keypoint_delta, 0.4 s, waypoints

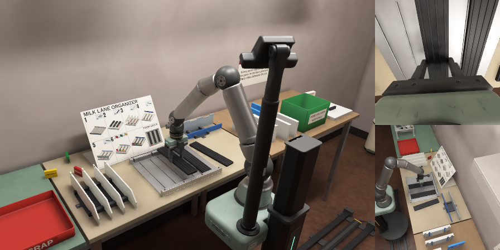R -19 855 1329, 2 100 -3, 81 0 59, 55. Base. Camera 917, 2 45 89, 100 -5 0

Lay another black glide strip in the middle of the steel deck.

R499502499508500507492500495 B500500500
